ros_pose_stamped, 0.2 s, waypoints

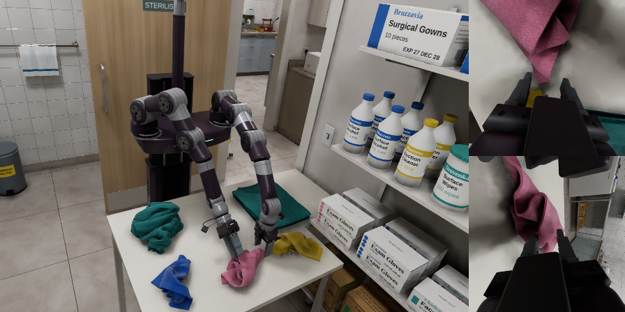R 573 -2 867, 78 6 -62, 62 6 78, 40. L 570 133 830, -1 0 -100, -100 1 1, 60. Base. Camera 1309 -578 1815, -72 50 -48, 52 85 10
right_pose: {position: {x: 0.5729, y: -0.0021, z: 0.8666}, orientation: {x: 0.610, y: 0.663, z: 0.316, w: 0.297}}
right_gripper: {position: 0.0398}
left_pose: {position: {x: 0.5700, y: 0.1333, z: 0.8300}, orientation: {x: 0.704, y: -0.711, z: -0.004, w: 0.003}}
left_gripper: {position: 0.0600}
base: {forward: 0.0000, left: 0.0000, turn_left: 0.000}

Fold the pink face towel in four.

right_pose: {position: {x: 0.5812, y: -0.0016, z: 0.8658}, orientation: {x: 0.610, y: 0.663, z: 0.316, w: 0.297}}
left_pose: {position: {x: 0.5703, y: 0.1334, z: 0.8262}, orientation: {x: 0.704, y: -0.711, z: -0.004, w: 0.003}}
